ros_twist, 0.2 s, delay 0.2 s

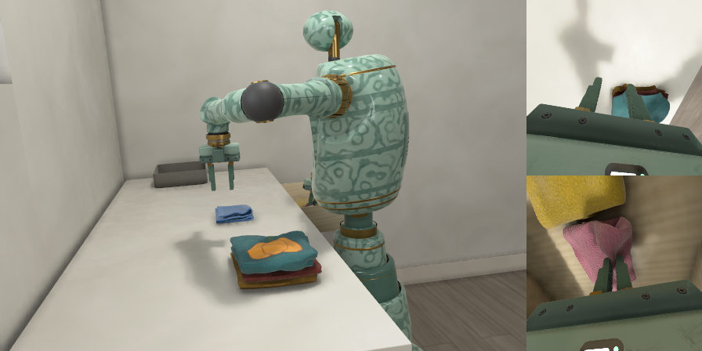R 227 -460 688, 23 12 -97, -90 -36 -26, 8. L 368 316 980, 0 0 -100, -97 -23 0, 41. Base. Camera -66 1510 1282, 25 -94 -22, -97 -24 -6

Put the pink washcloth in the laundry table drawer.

right_twist: {linear: {x: -0.009, y: -0.001, z: -0.005}, angular: {x: -0.02, y: 0.00, z: 0.00}}
right_gripper: {position: 0.005}
left_twist: {linear: {x: 0.000, y: 0.000, z: 0.000}, angular: {x: 0.00, y: 0.00, z: 0.00}}
left_gripper: {position: 0.041}
cmd_vel: {linear: {x: 0.000, y: 0.000}, angular: {z: 0.00}}
